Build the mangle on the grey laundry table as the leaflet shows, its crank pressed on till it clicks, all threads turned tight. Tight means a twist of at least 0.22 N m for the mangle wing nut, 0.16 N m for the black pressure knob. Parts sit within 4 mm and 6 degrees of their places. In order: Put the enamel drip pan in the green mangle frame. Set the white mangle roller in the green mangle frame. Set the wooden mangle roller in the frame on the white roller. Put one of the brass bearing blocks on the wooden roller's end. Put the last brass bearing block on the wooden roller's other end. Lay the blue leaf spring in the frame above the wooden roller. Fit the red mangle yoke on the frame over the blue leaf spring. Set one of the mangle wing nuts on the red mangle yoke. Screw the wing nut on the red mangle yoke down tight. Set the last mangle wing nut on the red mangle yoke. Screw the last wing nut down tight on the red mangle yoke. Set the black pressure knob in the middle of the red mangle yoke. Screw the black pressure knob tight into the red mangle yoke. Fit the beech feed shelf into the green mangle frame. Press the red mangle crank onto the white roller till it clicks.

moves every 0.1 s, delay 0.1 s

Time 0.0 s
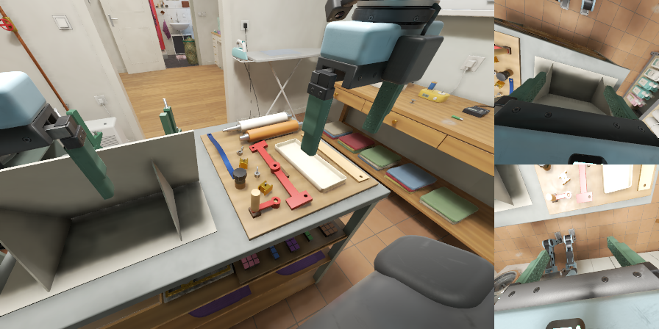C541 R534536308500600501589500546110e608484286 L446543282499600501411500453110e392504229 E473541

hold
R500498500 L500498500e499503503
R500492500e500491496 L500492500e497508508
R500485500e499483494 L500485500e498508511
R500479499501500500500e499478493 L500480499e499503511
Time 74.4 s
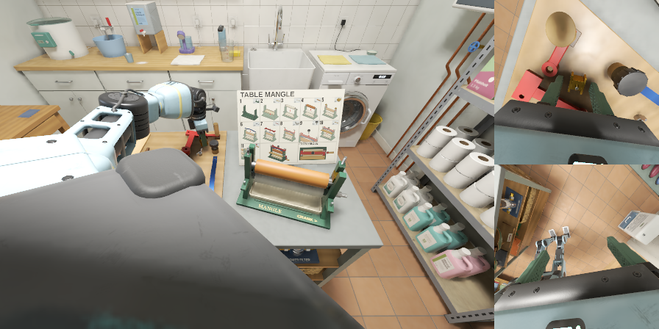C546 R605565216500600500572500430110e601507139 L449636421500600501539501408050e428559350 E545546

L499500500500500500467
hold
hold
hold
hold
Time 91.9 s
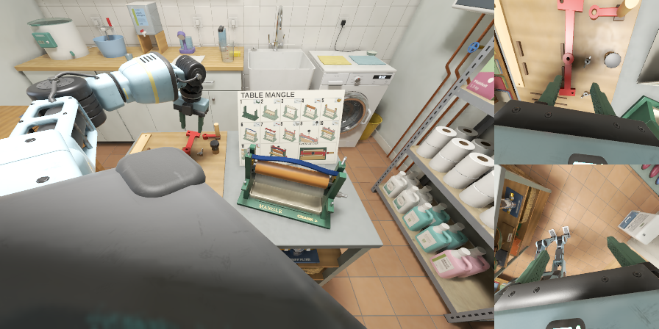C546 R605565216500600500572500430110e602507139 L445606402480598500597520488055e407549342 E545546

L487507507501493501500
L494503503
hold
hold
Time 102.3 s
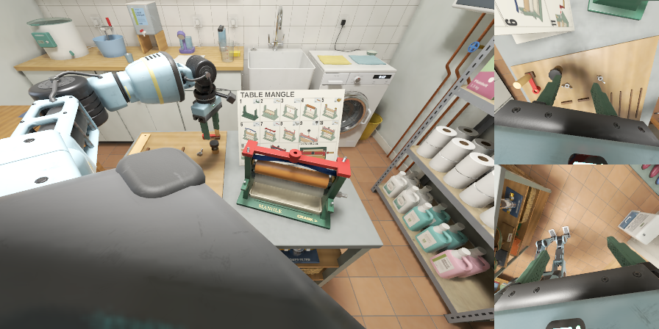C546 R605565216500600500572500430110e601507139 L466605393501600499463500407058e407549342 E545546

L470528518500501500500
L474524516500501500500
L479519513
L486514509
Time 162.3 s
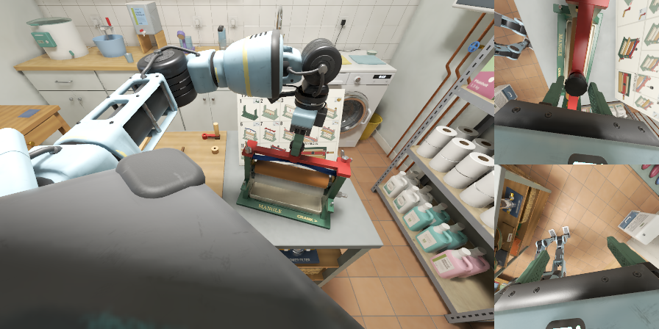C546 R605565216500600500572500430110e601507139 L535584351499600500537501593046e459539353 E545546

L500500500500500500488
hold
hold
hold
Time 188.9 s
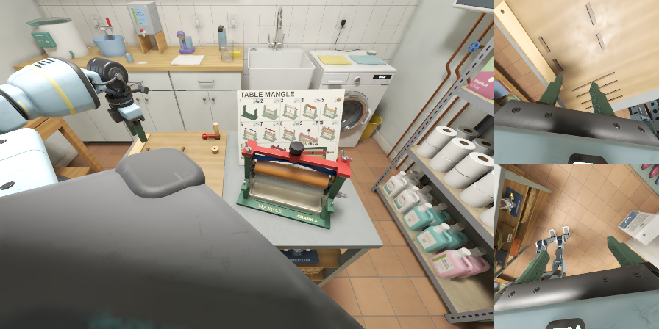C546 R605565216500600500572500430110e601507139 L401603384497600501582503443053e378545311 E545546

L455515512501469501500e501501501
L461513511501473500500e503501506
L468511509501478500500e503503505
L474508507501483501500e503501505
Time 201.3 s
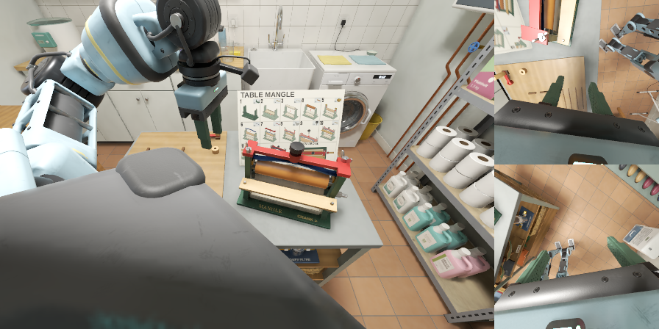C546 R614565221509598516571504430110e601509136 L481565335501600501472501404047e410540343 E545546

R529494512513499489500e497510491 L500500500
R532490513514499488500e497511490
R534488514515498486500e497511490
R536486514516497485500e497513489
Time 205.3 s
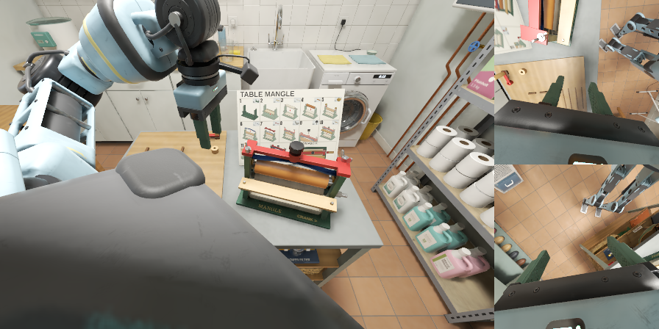C546 R627575226474596486408479532110e619524159 L481565335500600501472501404047e410540343 E545546

R516494480488499492500e498491503
R513492484490499493500e498492502
R510494488493499494500e499494503
R508495492495500496500
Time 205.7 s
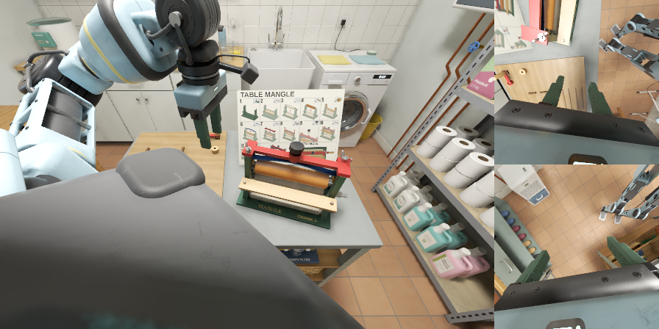C546 R635572219486595471406496533110e618520161 L481565335501600501472501404047e410539343 E545546

R504497495497500498500
hold
hold
R500500500
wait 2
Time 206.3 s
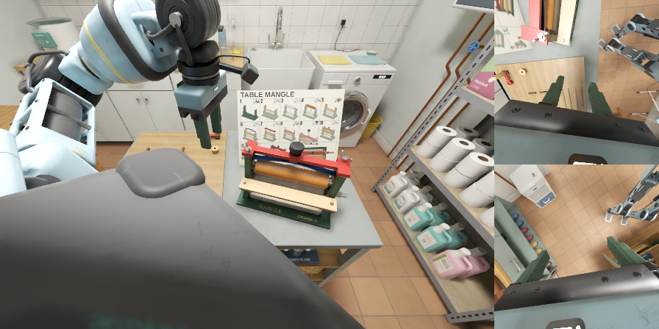C546 R636571217489594468406500533110e618518161 L481565335500600501472501404047e410539343 E545546

B500500503
B501501507
B501501513
B501502519
B502502525
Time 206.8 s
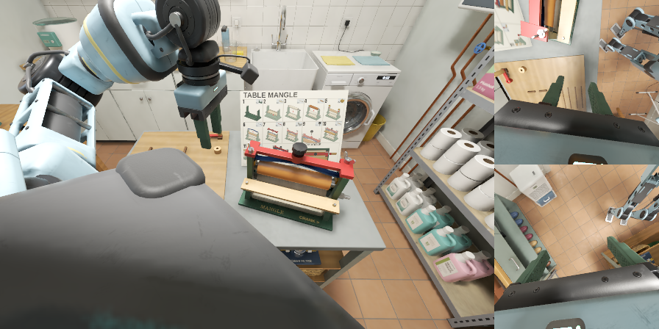C546 R636571217489594468406500533110e617519161 L481565335500600501472501404047e409539343 E545546

B503503530
B503503535
B503504540
B503504546
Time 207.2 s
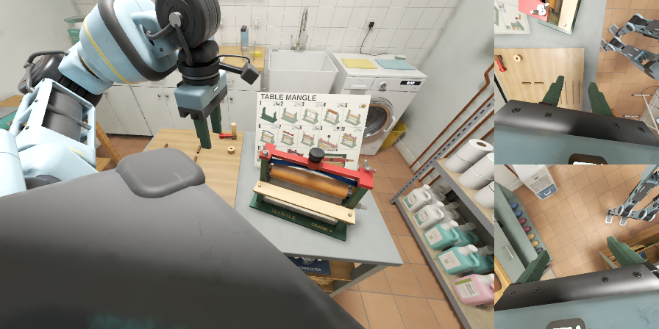C546 R636571217489594468406500533110e617519161 L481565335501600501472501404047e409539343 E545546

B504504551
B504505555
B505506558
B505506562
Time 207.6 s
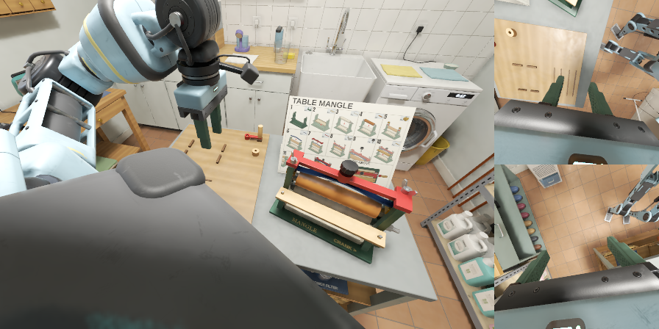C546 R636571217489594468406500533110e617519161 L481565335501600501472501404047e409539343 E545546

B505506567
B505506570
B505506573
B506507576
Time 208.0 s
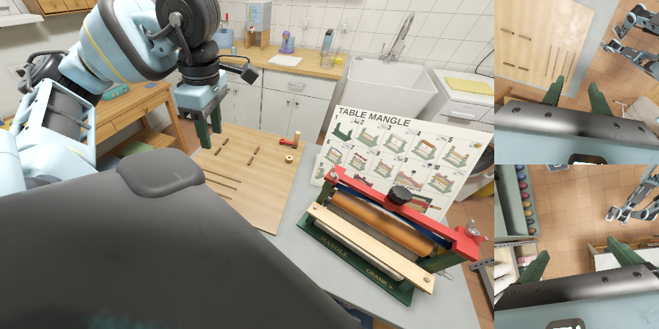C546 R636571217489594468406500533110e618518161 L481565335501600501472501404047e409539343 E545546

B506508578
B506508580
B506508583
B506507584
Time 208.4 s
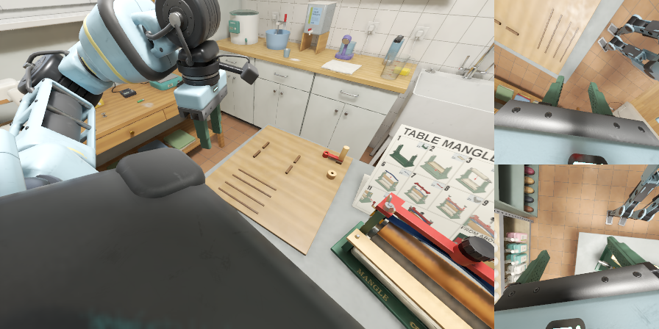C546 R636571217489594468406500533110e617518161 L481565335501600501472501404047e409539343 E545546

B506507584
B506508585
B507508586
B507508585
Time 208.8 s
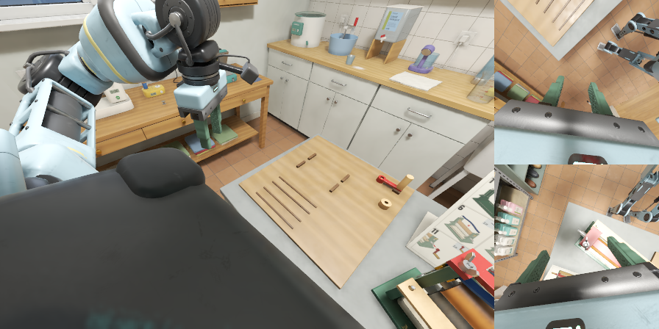C546 R636571217489594468406500533110e617519161 L481565335501600501472501404047e409539343 E545546

B506508585
B506508583
B506508582
B506507580
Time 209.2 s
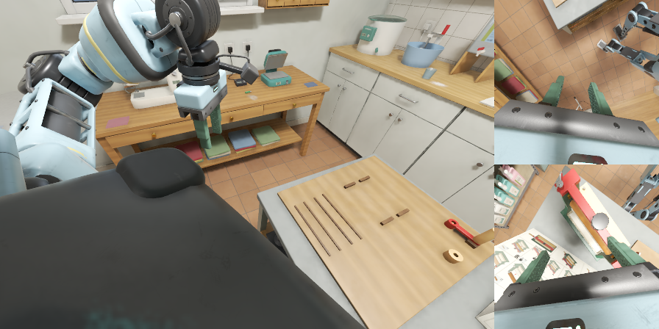C546 R636571217489594468406500533110e617518161 L481565335501600501472501404047e409539343 E545546

B506507577
B506507576
B505507573
B505506570
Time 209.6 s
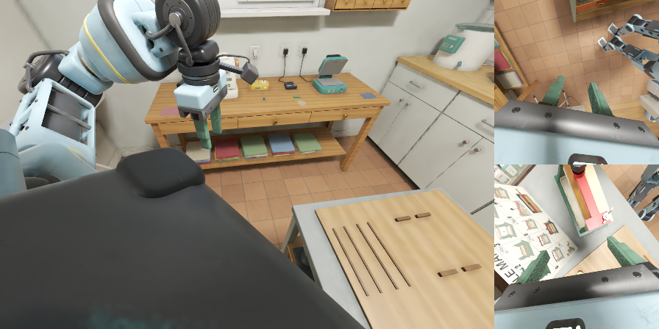C546 R636571217489594468406500533110e617518161 L481565335501600501472501404047e409539343 E545546

B505506566
B505506562
B505505558
B504505554
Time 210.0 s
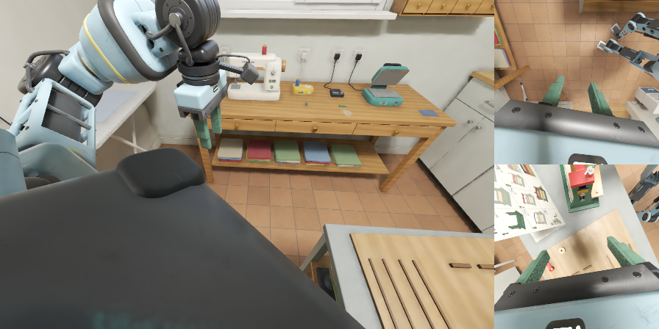C546 R636571217489594468406500533110e617518161 L481565335501600501472501404047e409539343 E545546

B504505549
B503504544
B503503539
B503503534
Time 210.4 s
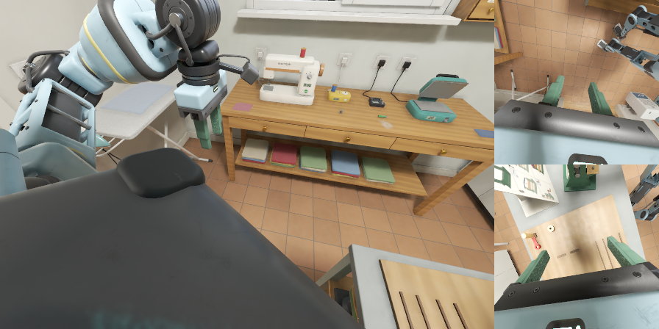C546 R636570217489594468406500533110e618518161 L481565335501600501472501404047e410539343 E545546

B502503529
B502502523
B501501518
B501501512
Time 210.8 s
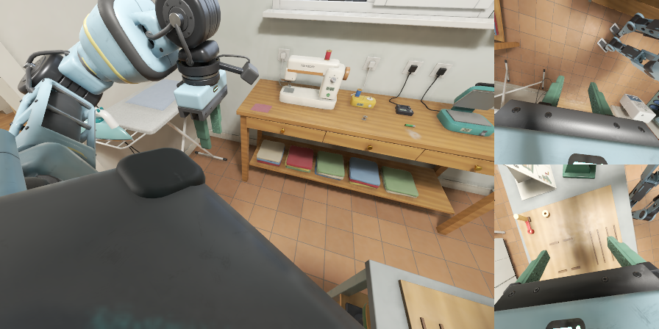C546 R636571217489594468406500533110e618518161 L481565335501600501472501404047e410539343 E545546

B501501506
hold
hold
hold
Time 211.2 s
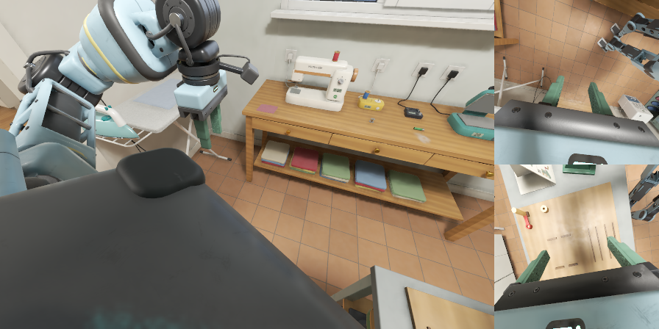C546 R636571217489594468406500533110e618519161 L481565335501600501472501404047e409539343 E545546

hold
E494500
E475498
E446494
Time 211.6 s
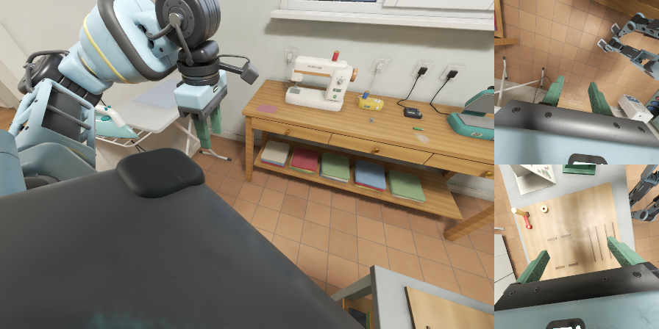C546 R636571218489594468405500532110e618519161 L480565335500600501472501404047e409539342 E544546

E414490
E385487
E363485
E349483
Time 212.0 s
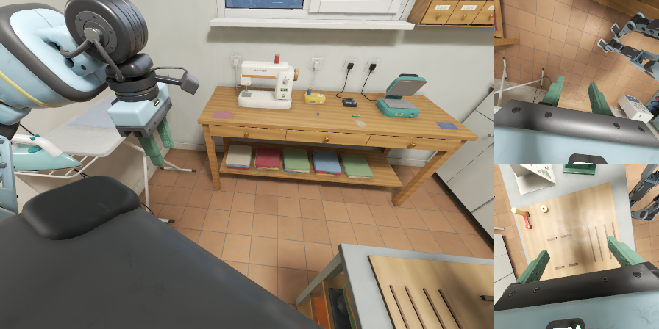C544 R634571259499594466400500502110e634519200 L450565323500600501503501400047e380540309 E526544

E344483
E351484
E366485
E390488
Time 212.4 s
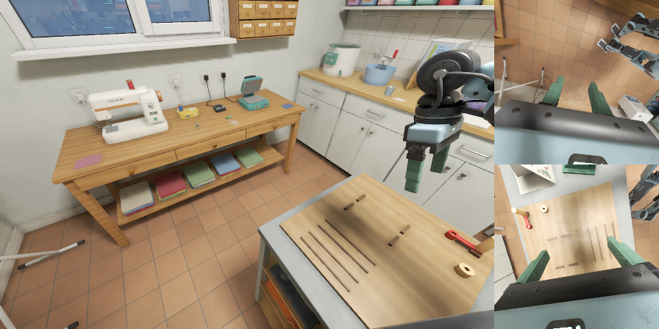C540 R590572334520594473420500440110e626520287 L405567272500600501564501423047e358541217 E489540

E421491
E454495
hold
hold
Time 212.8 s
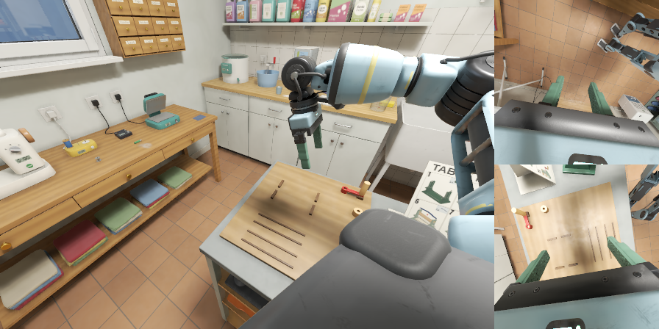C537 R542573360529594483450500414110e594521331 L397568230499600501589501454047e375542162 E466537

hold
hold
hold
hold
R507506505500500500460
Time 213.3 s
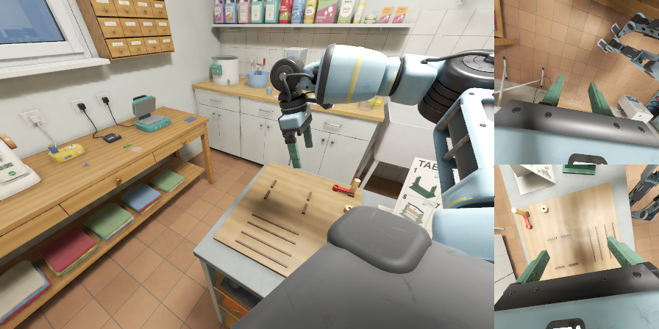C537 R539573361530594484452500412110e591521333 L397568227499600501590501456047e377542158 E464537

R514513510500500500460
R522520516500500500460
R527525520500500500460e513521500
R531529523
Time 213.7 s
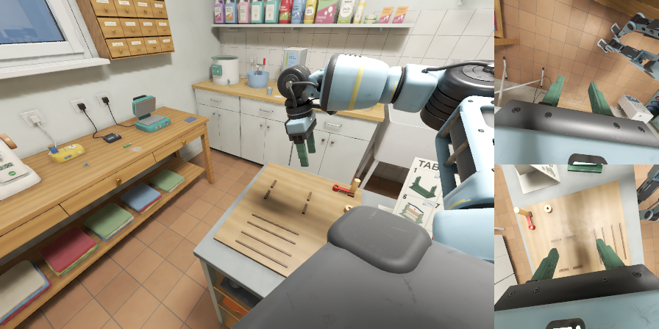C537 R546580367530594484452500412064e594525333 L397568227499600501590501456047e377542158 E464537

R533530525
R534531525
R534531525
R534530525
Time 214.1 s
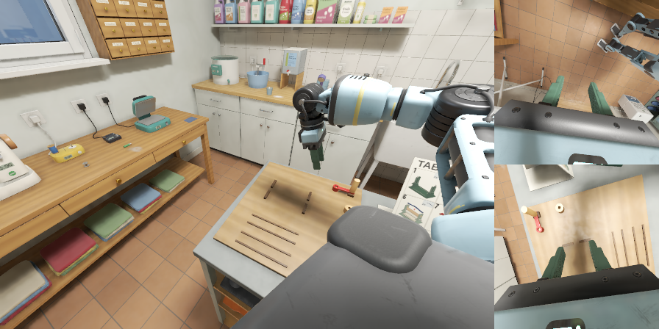C537 R560593378530594483452499412046e599533333 L397568228499600501590501456047e377542158 E464537

R534530526501499500500
R534530526e500517502
R534530525e497516504
R533529524e493514506
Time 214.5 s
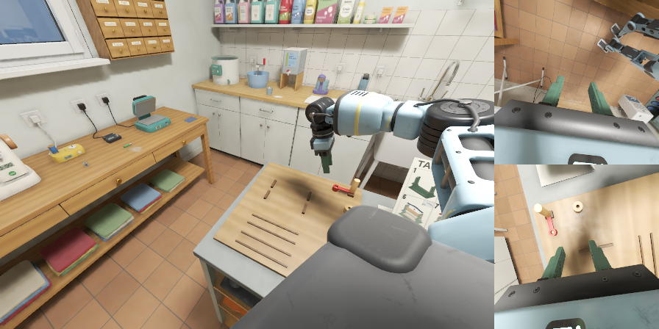C537 R575607389530594483453499412046e599540334 L397568228499600501590501456047e377542158 E464537

R531527524e490515507
R526523521e489514507
R520519516
R514512512
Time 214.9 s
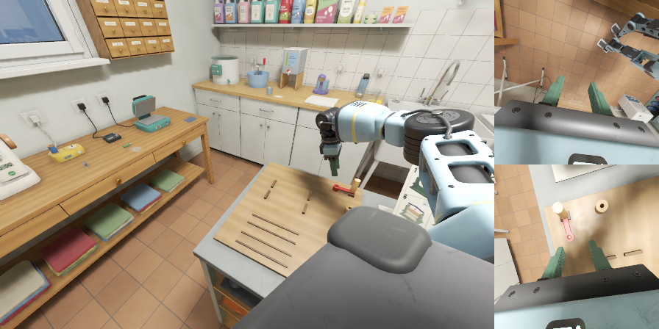C537 R588618399530594483453499412046e595546336 L397567227499600501590501456047e377542158 E464537

R509507508
R504504504
hold
R500500500
